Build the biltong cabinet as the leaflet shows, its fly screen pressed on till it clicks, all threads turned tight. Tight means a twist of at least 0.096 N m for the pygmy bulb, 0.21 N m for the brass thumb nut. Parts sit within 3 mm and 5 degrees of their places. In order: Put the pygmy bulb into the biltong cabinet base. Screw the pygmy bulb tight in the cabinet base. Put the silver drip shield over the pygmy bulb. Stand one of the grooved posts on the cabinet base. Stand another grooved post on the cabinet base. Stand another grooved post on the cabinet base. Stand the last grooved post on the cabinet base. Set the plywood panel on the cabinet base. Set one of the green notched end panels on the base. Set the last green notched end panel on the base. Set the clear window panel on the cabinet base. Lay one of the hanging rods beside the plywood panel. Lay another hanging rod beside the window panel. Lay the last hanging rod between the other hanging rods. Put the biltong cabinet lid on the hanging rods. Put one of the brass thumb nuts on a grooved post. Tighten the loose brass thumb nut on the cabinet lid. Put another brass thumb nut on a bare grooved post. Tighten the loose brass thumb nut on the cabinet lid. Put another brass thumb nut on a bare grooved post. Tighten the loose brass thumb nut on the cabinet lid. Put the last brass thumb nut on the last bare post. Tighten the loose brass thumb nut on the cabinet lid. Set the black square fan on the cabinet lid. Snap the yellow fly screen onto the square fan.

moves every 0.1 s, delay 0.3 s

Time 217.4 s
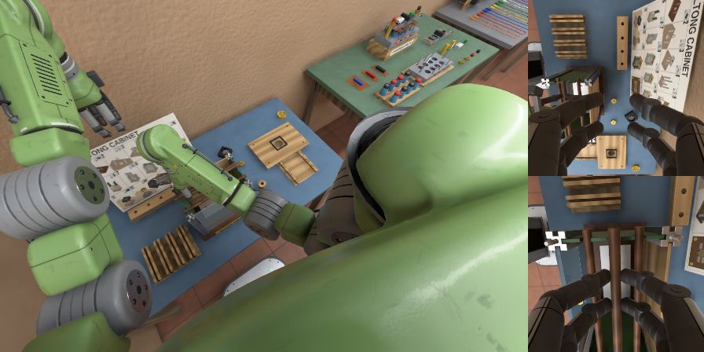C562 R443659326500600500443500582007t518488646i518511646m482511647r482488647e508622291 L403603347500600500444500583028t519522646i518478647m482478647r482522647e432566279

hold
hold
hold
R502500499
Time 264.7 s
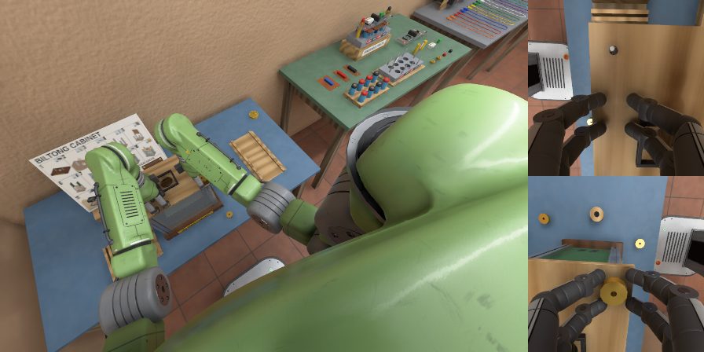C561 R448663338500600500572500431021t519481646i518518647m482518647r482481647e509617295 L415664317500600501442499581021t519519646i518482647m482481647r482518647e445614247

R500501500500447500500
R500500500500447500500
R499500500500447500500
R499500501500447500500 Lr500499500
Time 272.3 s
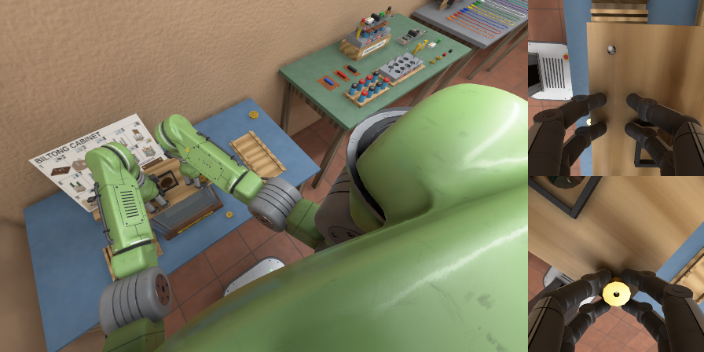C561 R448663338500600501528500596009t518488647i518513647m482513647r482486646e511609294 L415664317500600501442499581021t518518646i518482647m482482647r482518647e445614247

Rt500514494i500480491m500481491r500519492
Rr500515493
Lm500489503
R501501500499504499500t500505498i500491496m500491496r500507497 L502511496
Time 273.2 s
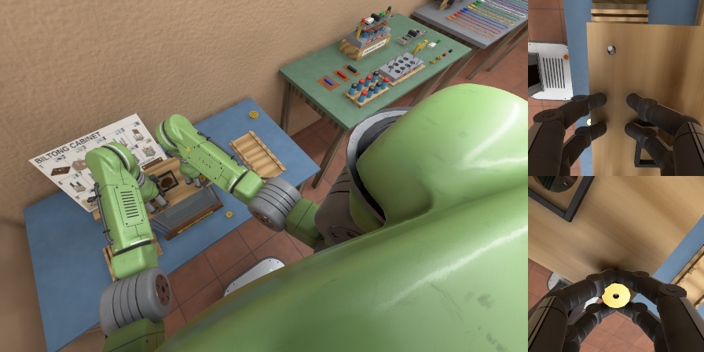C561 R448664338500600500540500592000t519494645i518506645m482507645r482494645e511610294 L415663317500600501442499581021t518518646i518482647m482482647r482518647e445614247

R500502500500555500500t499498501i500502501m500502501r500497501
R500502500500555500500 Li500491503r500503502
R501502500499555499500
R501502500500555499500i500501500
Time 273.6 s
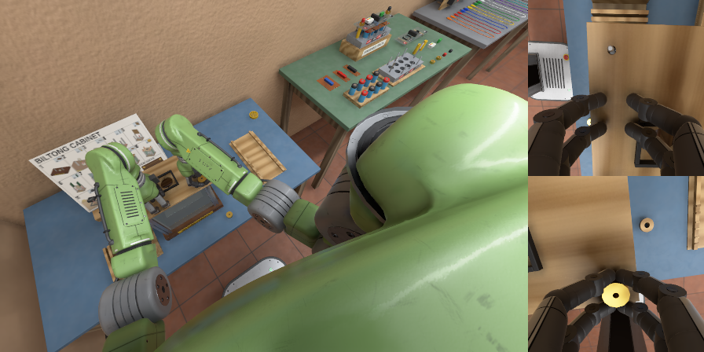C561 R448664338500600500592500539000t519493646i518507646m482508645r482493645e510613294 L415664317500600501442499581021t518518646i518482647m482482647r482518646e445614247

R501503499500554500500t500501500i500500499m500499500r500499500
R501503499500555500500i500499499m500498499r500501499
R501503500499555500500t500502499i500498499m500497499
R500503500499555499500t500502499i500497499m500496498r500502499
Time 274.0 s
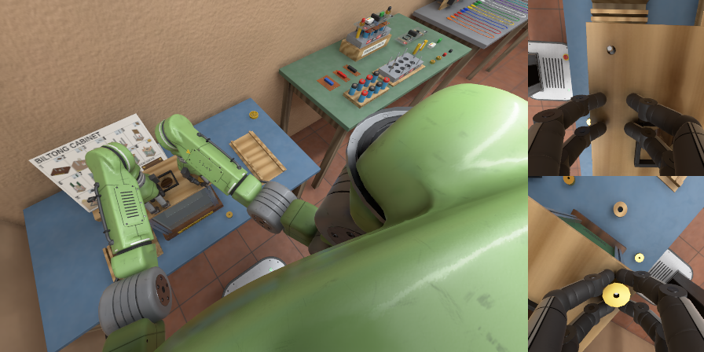C561 R448664338500600500593500462001t518491646i518508646m482509646r482491646e510617295 L415663317500600501442499581021t518518646i518481647m482482647r482518647e445614246

R500502500499555499500t500503499i500495498m500494498r500504499
R500502499500554500500t500505498i500492497m500491497r500507498 Lr500505501
R501502499500554500500t500507497i500490495m500489495r500509496 Lm500491503
R501502499500555500500i500491496m500490496 Li500492502
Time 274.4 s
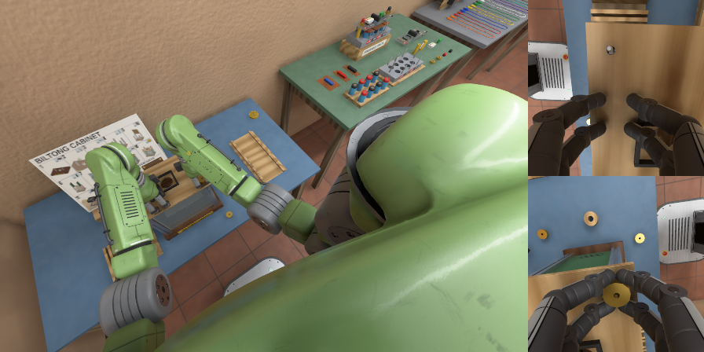C561 R448664338500600500539500408000t518492646i518508646m482509646r482492645e509620295 L415663317499600501442499581021t518518646i518481647m482481647r482517647e445614246

R500502500500555500500t500505498i500493497m500493497r500506497
R500502500500555500500t500504499i500494498r500505498
R500502500499555500500i500495498m500494498r500504498
R500502499499554500500e500502500 Li500493503
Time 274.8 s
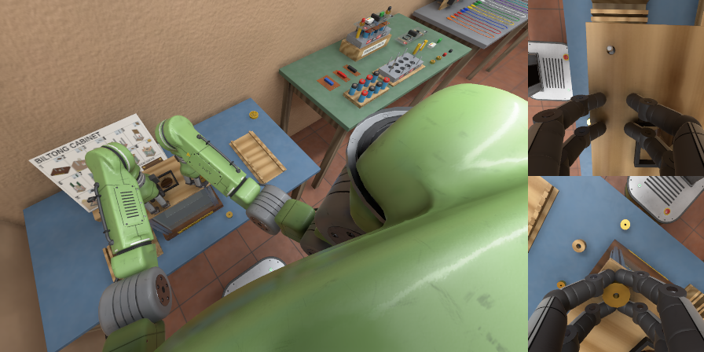C561 R448664338500600501462500407000t519493645i518507645m482507645r482493645e508623295 L415663317500600501442499581021t518518646i518481647m482481647r482518647e445614246

R501502499500555500500t500503499i500496498m500495498r500503499
R501502499500555500500t500502499i500497498m500496498r500503499e501501499 L502511497
R500502500500551500500i500498499m500497499r500502499
R500500500500533500500t500499500i500501500m500500499r500499500e501499499
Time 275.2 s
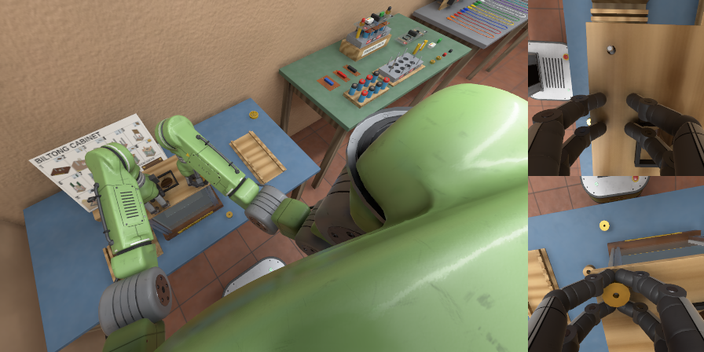C561 R448664338500600500408500461000t519492646i518507645m482508645r482492645e508625296 L415664317500600501442499581021t518518646i518482646m482482647r482518647e445614246

R500499500t500494501i500506501m500506501r500494501
R500497500t500491501i500510501m500509501r500491501
R500496499500497500500t500490501i500511501m500510501r500490501
R501497499500479500500i500509501r500492501e503492498
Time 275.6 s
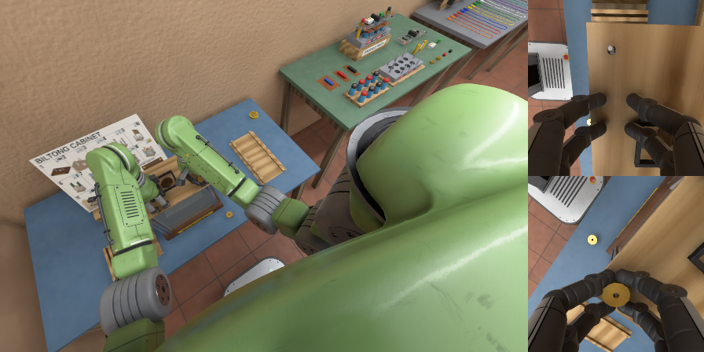C561 R448664338500600500403500526000t519492646i518507645m482508645r482492645e508626296 L415664317500600501442499581021t518518646i518482647m482482647r482518647e445614247

R501499500500459500500t500498500i500504500m500503500r500497500 Lm500491503
R500499500500449500500i500501500
R500500500500447500500i500499500r500501500
R500500500500447500500
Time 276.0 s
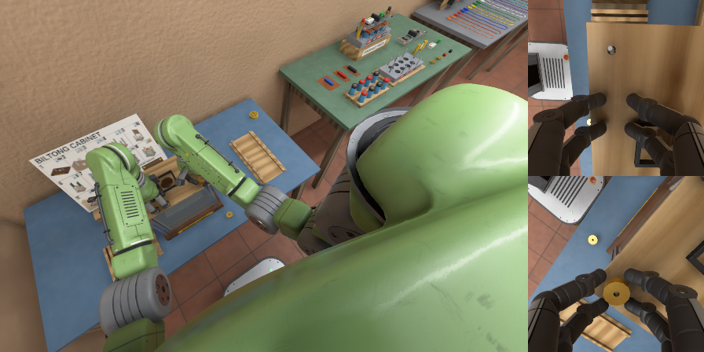C562 R448663338500600500401500516020t519482647i518518647m482518646r482482646e508624296 L415664317500600501442499581021t518518646i518482647m482482647r482518647e445614246

R500500500500447500500
R500500500500446500500
R500500500500446500500
R500500500500447500500
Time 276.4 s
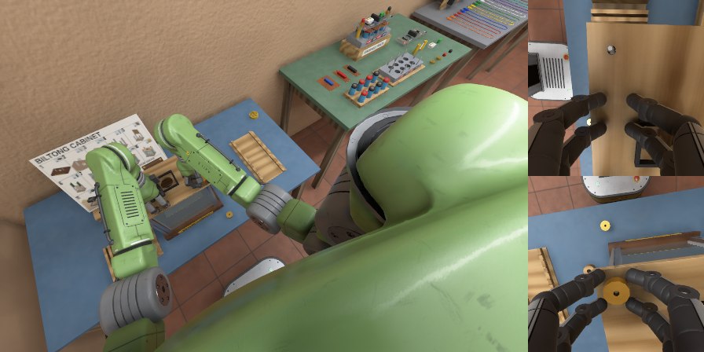C562 R448663338500600500418500443021t519482647i518519647m482519646r482482646e509620295 L415664317500600501442499581021t518518646i518482647m482482647r482518647e445614246

R500500500500447500500
R500500500500447500500e502488499
R500500500500447500500
R500500499500447500500 Lr500504501
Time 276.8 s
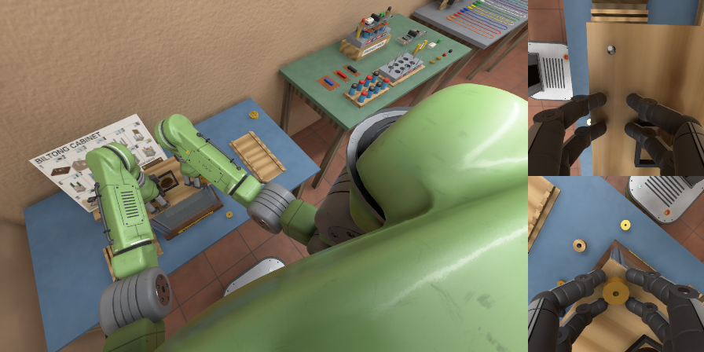C562 R448663338500600500482500402021t519482647i518518647m482519646r482482646e510617295 L415664317500600501442499581021t518518646i518482647m482482647r482518647e445614246

R500500499500447500500
R500499500500447500500
R500500500500447500500
R500500500500446500500
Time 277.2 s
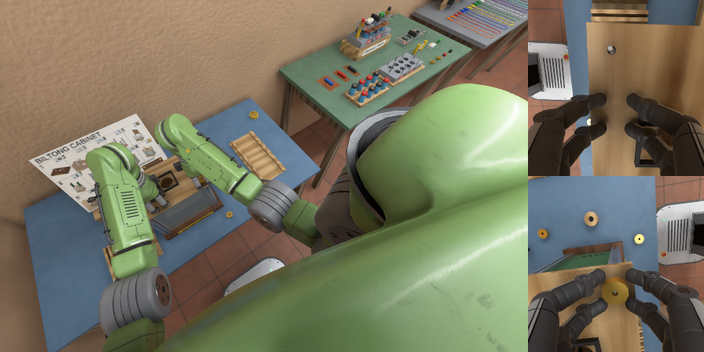C561 R448663338500600500557500418021t519482647i518518647m482519646r482482646e510613294 L415664317500600501442499581021t518518646i518482647m482482647r482518647e445614246

R500500500500447500500
R500500500500447500500
R500500500500447500500
R501500500500447500500
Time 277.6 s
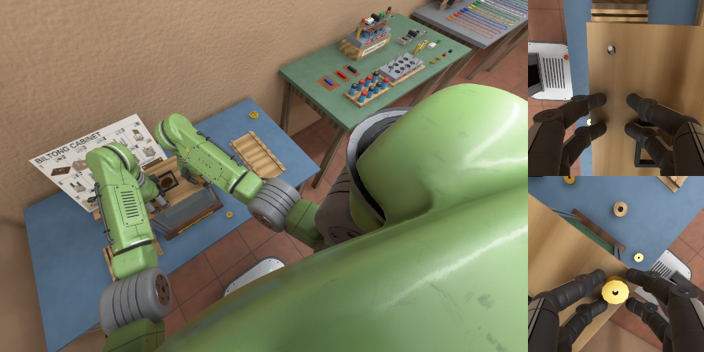C561 R448663338500600500598500483021t519482647i518518647m482519646r482482646e511610294 L415664317500600501442499581021t518518646i518482647m482482647r482518647e445614247

R501500499500446500500
R500500499500446500500 Li500493503
R500499500500450500500t500503500i500497500m500498500r500503500
R500500500500469500500t500505500i500495500m500496500r500505500
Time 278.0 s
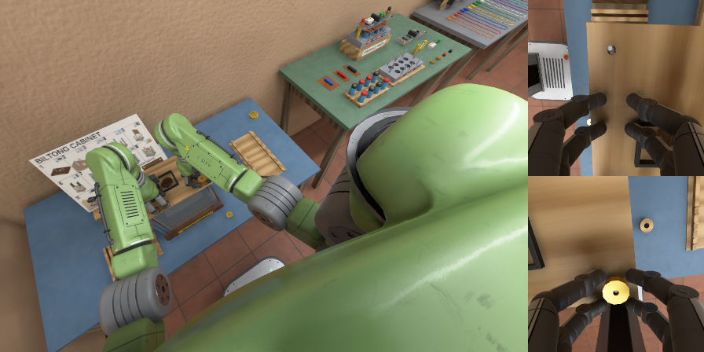C561 R448663338500600500582500557021t519482647i518518647m482519646r482482646e511606294 L415664317500600501442499581021t518518646i518482647m482482647r482518647e445614247

R500501500500488500500t500505500i500495500m500496500
R500502500t500505500i500495500m500496500r500505500
R500503500t500504500i500495500m500496500r500504500
R500503500m500496500 Lr500503501
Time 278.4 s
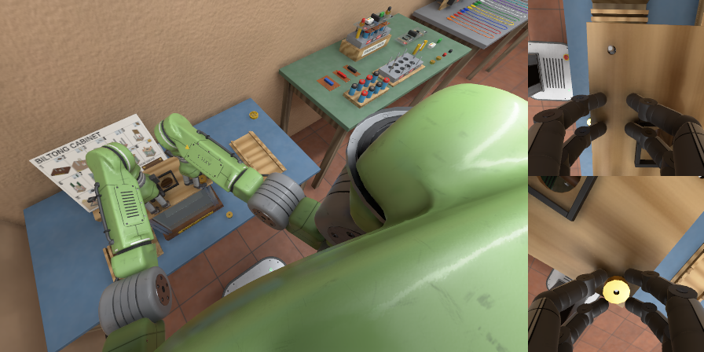C561 R448663338500600500530500595016t519484647i518516647m482517646r482484647e511604294 L415664317500600501442499581021t518518646i518482647m482482647r482518647e445614247

R500503499t500502499i500496499m500497499r500504499
Rt500507497i500489495m500490496r500511495
R501503499t500512495i500482492m500484493r500518492
Rt500512494i500481491m500483492r500518491
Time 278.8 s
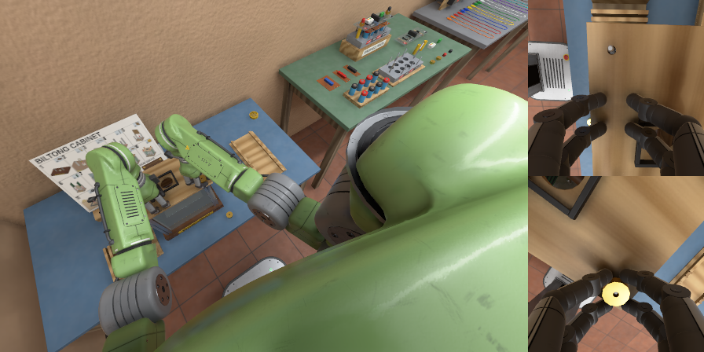C561 R448664338500600500528500596007t519489647i518512647m482512646r482489647e511604294 L415664317500600501442499581021t518518646i518482647m482482647r482518647e445614247

hold
R500501500500504500500t499508496i500486493m500488494r500513494
R500501500500522500500t499507497i500487494m500490495r500510495
R500501500500542500500i500488495m500491496r500510496
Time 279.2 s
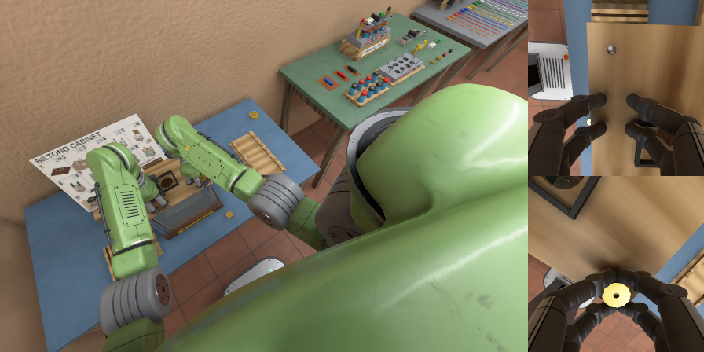C561 R448664338500600500528500596000t519494645i518507645m482507645r482494644e511604294 L415664317500600501442499581021t518518646i518482647m482482647r482518647e445614247

R501501500500552500500r500509496
R500501500500554500500t500507497i500489495m500491496
R500501500499554499500t500506498i500490496m500492497r500508497
R500501500499554499500t500505498i500491496m500493497r500507497
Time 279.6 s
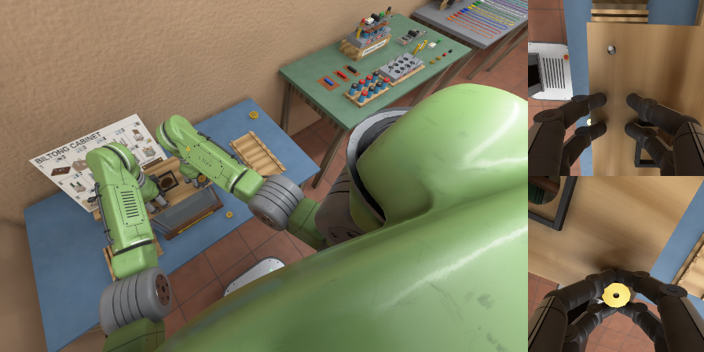C561 R448664338499600501556500583000t519494645i518507645m482507644r482495644e511606294 L415664317500600501442499581021t518518646i518482647m482482647r482518647e445614247

R501501500500555500500i500492496m500494497r500506497
R501502500500555500500t499503499i500494498m500495498r500504498
R500502499500554500500t499502499i500495498m500497499r500503499
R500502500500554499500i500496499m500498499r500503499
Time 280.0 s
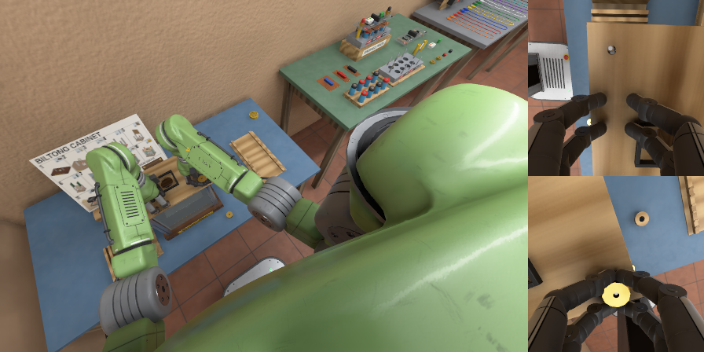C561 R448664338500600500598500520000t519493645i518507645m482507645r482495645e511609294 L415664317500600501442499581021t518518646i518482647m482482647r482518647e445614247

R501502500500554499500r500502499
R501502500499554500500r500503499
R500502499500554500500t500504499i500495498m500496498r500504498
R500502500500555500500i500494498m500494498r500505498
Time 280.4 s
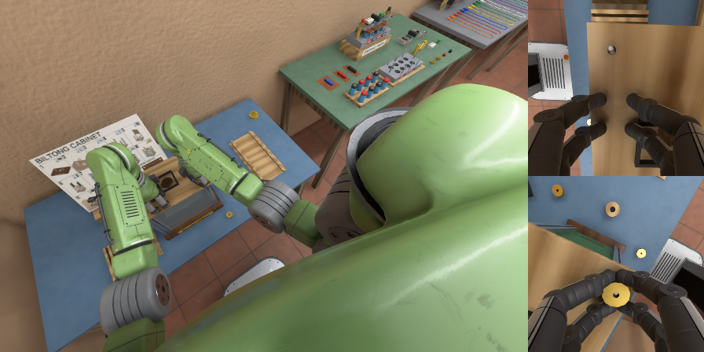C561 R448664338500600501583501445000t519492645i518507645m482508645r482494645e510613294 L415664317500600501442499581021t518518646i518482647m482482647r482518647e445614247

R501502500499555500500e499505501
R501502500499554500500m500495498 Li500493502
R500502499500554500500t500503499i500496498m500496499r500503499 Lr500502501
R500502499500554500500t500502499i500497498m500498499r500501499
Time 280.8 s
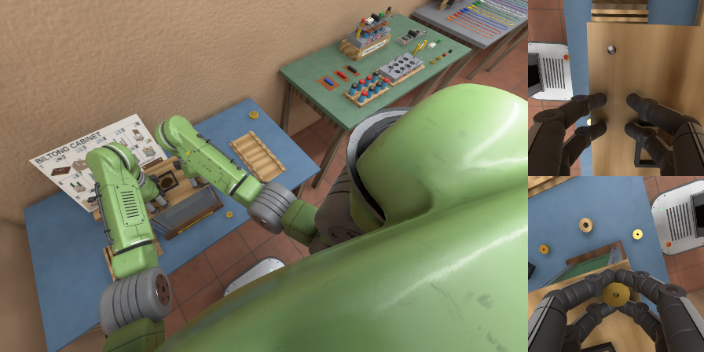C561 R448664338500600501520501402000t519492645i518507645m482508645r482494645e510617294 L415664317500600501442499581021t518518646i518482647m482482647r482518647e445614247

R500502500500554500500t500501500i500499500m500499500
R501502500500554500500i500499500m500499500r500499500 Lr500503501
R500502499500555501500i500498500r500501500
R500502500500555501500i500497499m500498499
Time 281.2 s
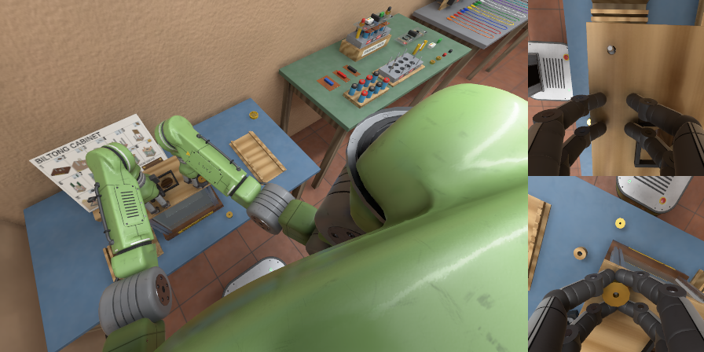C561 R448664338500600501445501417000t519492646i518507645m482508645r482494645e509619295 L415664317500600501442499581021t518518646i518482647m482482647r482518647e445614247

R500502500500554500500i500498500m500499500
R500502500500550500500t500501500i500499500r500500499
R500500500500533500500t500498500i500502500m500502500r500497500
R501499499t500494501i500507501m500506501r500492501
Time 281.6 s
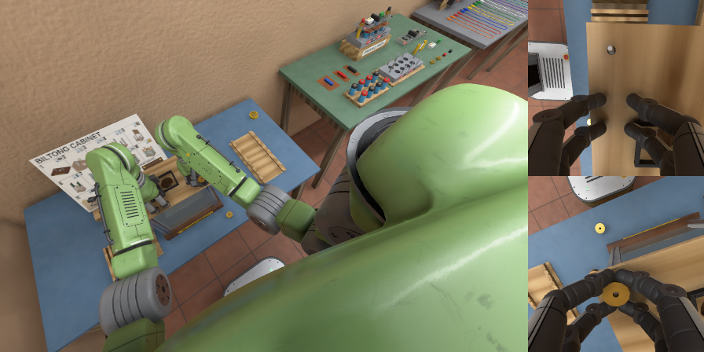C561 R448664338500600500402500481000t519492646i518507646m482508646r482493646e508623296 L415664317500600501442499581021t518518646i518482646m482482647r482518647e445614247

R500497500t500491501i500510501m500509501r500489501
R500496500500497501500t500491501i500510501m500509501r500490501
R500497500500479501500t500495500i500508500r500493501 Li500494503
R500499500500458500500t500499500i500503500m500502500r500497500
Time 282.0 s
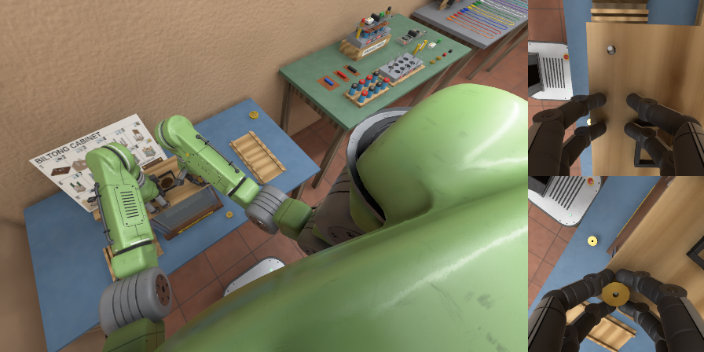C562 R448664338501600500404501528003t519490646i518509646m482510646r482491645e508624296 L415664317500600501442499581021t518518646i518481646m482482647r482518647e445614246

R500500499500449500500
R500500500500447500500r500501500
R500500500500446500500
R500499500500446500500e502489498
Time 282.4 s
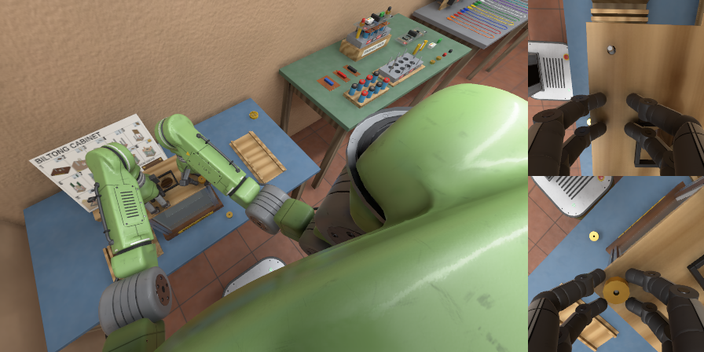C562 R448663338500600500400500498021t519482647i518519647m482518647r482481647e508623296 L415664317500600501442499581021t518518646i518482647m482482647r482518647e445614246

R500500500500447500500
R500500500500447500500
R500500500500447500500
R500500499500447500500
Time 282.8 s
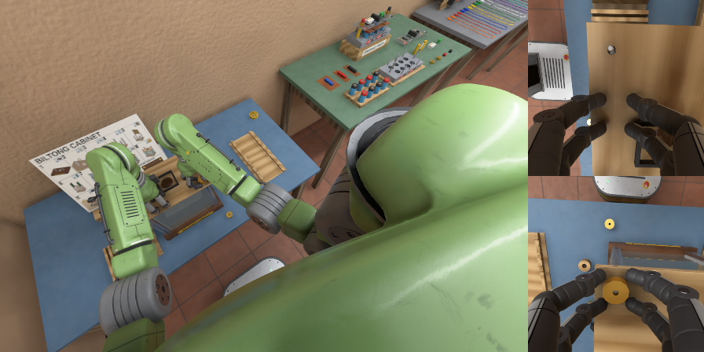C562 R448663338500600500431500428020t519482647i518518647m482518647r482482647e509619295 L415664317500600501442499581021t518518646i518482647m482482647r482518647e445614247

R501500500500446500500
R500500500500446500500
R500500500500447500500 Lr500503501
R500500499500447500500
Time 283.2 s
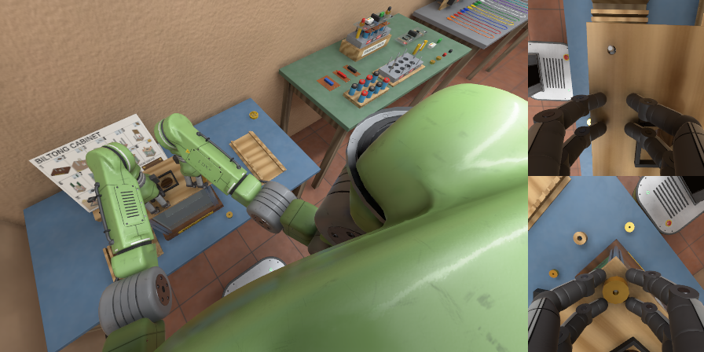C562 R448663338500600500502500400020t519482647i518518647m482518647r482482647e510616295 L415664317500600501442499581021t518518646i518482647m482482647r482518647e445614247

R500500500500447500500
R500500500500447500500
R500500500500447500500e502488499
R500500500500446500500 Lm500492503
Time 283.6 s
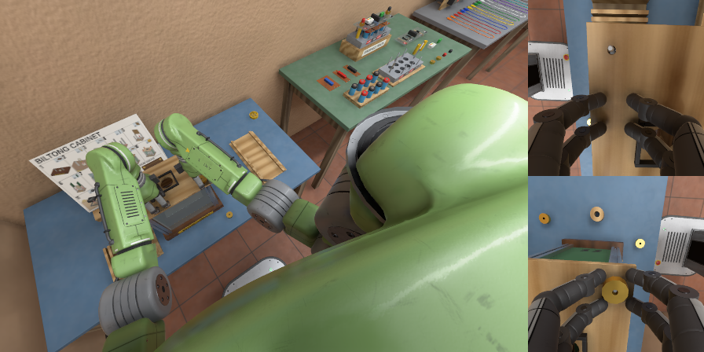C562 R448663338500600500572500431020t519482647i518518647m482518647r482482647e510613294 L415664317500600501442499581021t518518646i518482647m482482647r482518647e445614247

R500500500500446500500
R500500499500447500500
R500500500500447500500
R500500500500447500500
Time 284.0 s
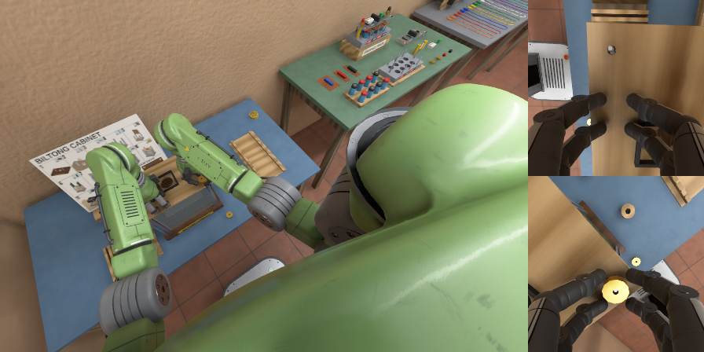C562 R448663338500600500600500502020t519482647i518518647m482518647r482482647e511608294 L415664317500600501442499581021t518518646i518482647m482482647r482518647e445614247

R500499500500447500500e501497500
R501500500500450500500t500504500i500497500m500497500r500503500 Lm500491503
R500500500500468500500t500506500i500495500m500495500r500505500
R500501500t500506500i500495500m500495500r500505500
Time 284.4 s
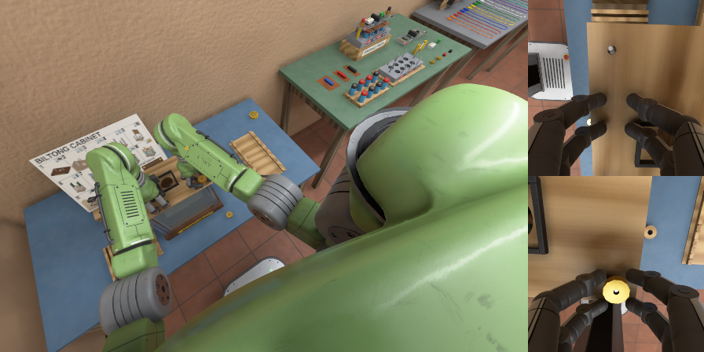C561 R448663338500600500569500572020t519482647i518518647m482518647r482482647e511605294 L415664317500600501442499581021t518518646i518482647m482482647r482518647e445614247

R500502500t500505500i500495500m500495500r500505500
R500503500t500502499i500497499m500497499r500502499
R500503499t500506498i500491497m500492497r500508497
R500503499t500509496i500488495m500488495r500512495
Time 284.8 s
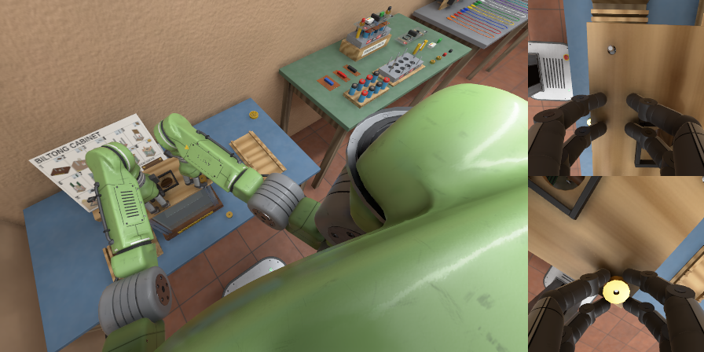C561 R448663338500600501528499596011t519488647i518515647m482514647r482486647e511604294 L415664317500600501442499581021t518518646i518482647m482482647r482518647e445614247

Rt500506498i500491497m500492497r500509497
Rt500505498i500491497m500492497r500508497 Li500494502
Rt499506498i500490496m500491496r500508497
Rt499504498i500492497m500493497r500506497
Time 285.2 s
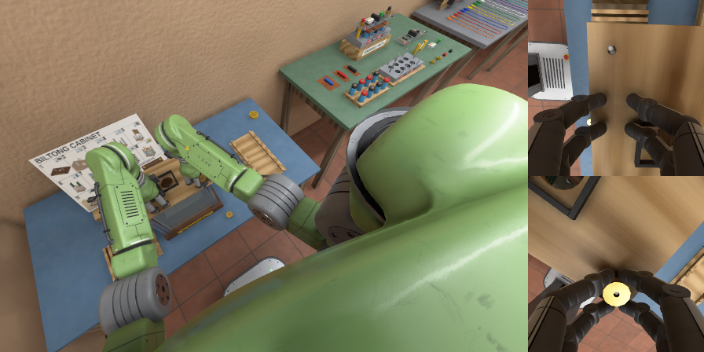C561 R448664338500600501529499596001t519493645i518509645m482509645r482492645e511604294 L415664317500600501442499581021t518518646i518482647m482482647r482518647e445614247

R501502500499503500500t499505498i500491496m500491497r500507497
R501502500500521500500t500502499i500495498m500495499r500504499
R501501500500541500500t500504498i500493497m500493497r500506498
R500502500500551500500m500493497
R500502500500553500500t500504499i500494498m500494498r500505498
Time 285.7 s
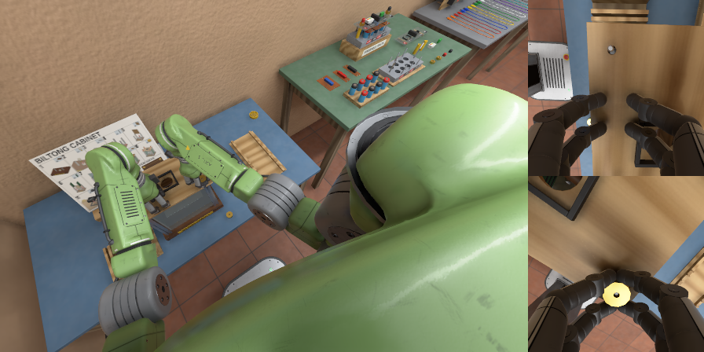C561 R448664338500600500533500594000t519493645i518508645m482508645r482494645e511605294 L415664317500600501442499581021t518518646i518482646m482482647r482518647e445614247

R501501500500553499500
R501501500500553499500
R500502500500554500500t499501500i500498500m500498500r500501500
R500502499500554500500t499498501i500502501m500501501r500498501
